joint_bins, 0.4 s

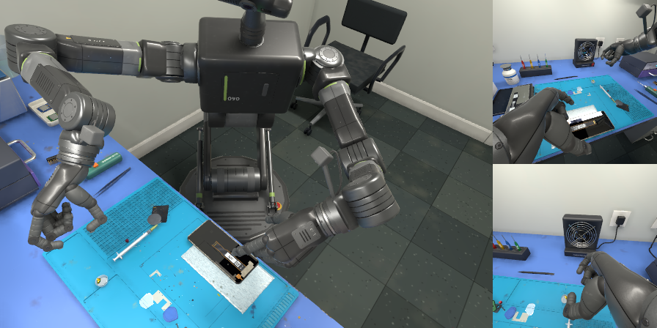R joints -35 117 61 107 -116 67 -63, 633 -342 125, 48 33 -82, 56 -83 0, 25, tips 17 19 106, 16 74 108, 6 43 74, -10 40 66, -21 39 59. L joints 91 9 -34 62 85 -87 10, 622 -27 112, -44 -46 -77, -70 71 -2, 58, tips 15 3 125, 15 -97 125, 6 -43 74, -10 -41 66, -21 -39 60. Torso joints 111. Camera 946 -109 655, -68 11 -72, 7 99 8

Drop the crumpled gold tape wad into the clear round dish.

done
